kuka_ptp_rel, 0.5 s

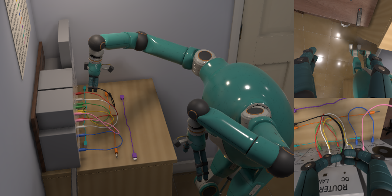R joints 110 69 -57 80 89 -104 -39, 601 -293 241, 15 -3 -99, 26 97 2, 4, tips 0 -11 128, 12 10 129, -12 9 130. L joints 111 101 -55 123 -60 105 -35, 366 311 262, 0 0 -100, 0 -100 0, 126, tips 0 75 145, 12 -74 147, -12 -74 147. Torso joints 402. Base. Camera 847 1272 1305, -25 -77 -58, -95 31 -1

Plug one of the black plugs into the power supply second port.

R: PTP_REL {A1 3.15, A2 -12.42, A3 -1.84, A4 -11.96, A5 -4.07, A6 1.90, A7 -6.74}
R: GRIP(0.1)
R: SET_thumb({thumb_x 0.0, thumb_y 1.0, thumb_z 0.0})
L: PTP_REL {A1 0.48, A2 -0.10, A3 0.28, A4 -0.06, A5 0.26, A6 0.42, A7 0.32}
SET_torso({t1 -1.8})
